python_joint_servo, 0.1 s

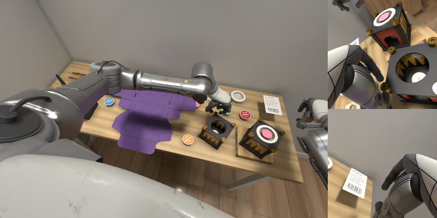R joints 12 43 -22 121 9 -67 42, 625 -336 992, 30 -5 -95, 95 0 30, 14, tips 16 29 122, 18 72 124, 7 47 80, -11 43 71. L joints 52 32 -68 105 57 -54 4, 567 -39 911, -1 1 -100, -26 96 1, 12, tips 16 -31 122, 18 -70 124, 7 -47 80, -11 -44 71. Torso joints 825. Base. Head 24 56. Camera 121 28 1511, 51 23 -83, 40 -92 0
right.servo_j([0.203, 0.752, -0.380, 2.107, 0.155, -1.173, 0.737])
right.gripper.move(0.014)
right.move_thumb(0.016, 0.029, 0.122)
right.move_index(0.018, 0.072, 0.124)
right.move_middle(0.007, 0.047, 0.080)
right.move_ring(-0.011, 0.043, 0.071)
left.servo_j([0.905, 0.564, -1.182, 1.836, 0.998, -0.949, 0.067])
left.gripper.move(0.012)
left.move_thumb(0.016, -0.031, 0.122)
left.move_index(0.018, -0.070, 0.124)
left.move_middle(0.007, -0.047, 0.080)
left.move_ring(-0.011, -0.044, 0.071)
torso.move(0.825)
base.move(0.000, 0.000, 0.000)
head.move(0.415, 0.977)

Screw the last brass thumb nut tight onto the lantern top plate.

right.move_thumb(0.016, 0.030, 0.123)
left.servo_j([0.773, 0.499, -1.134, 1.907, 0.572, -1.120, 0.565])
left.move_thumb(0.017, -0.031, 0.122)
left.move_middle(0.007, -0.047, 0.079)
head.move(0.413, 0.977)
